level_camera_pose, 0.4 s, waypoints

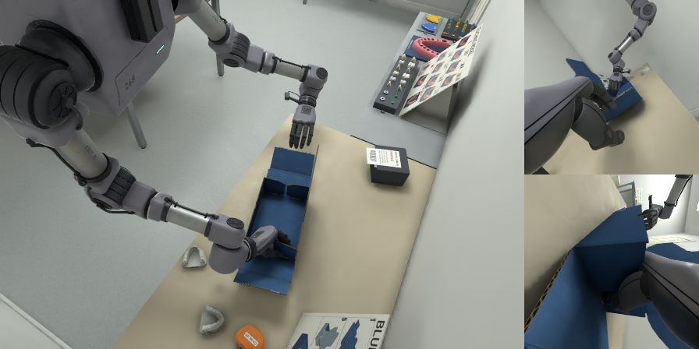R 79 924 433, 68 72 -12, 24 -7 97, 0, tips 13 40 123, 21 54 125, 5 52 126, -11 51 122, -29 53 109. L 141 872 828, -13 83 -54, 19 56 81, 43, tips 15 -18 124, 23 -76 125, 5 -76 125, -13 -76 122, -34 -77 109. Base. Camera 944, 2 79 61, 100 -3 0
R520731358568572488524493597000t500500500i500500500m500500500r500500500l500500500 L535718457487583446519556581043t500500500i500500500m500500500r500500500l500500500 B500500500

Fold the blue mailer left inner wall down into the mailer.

R519733359569572488524493597000t504518493i499490496m500494497r500498499 L535720457487583446519556581043
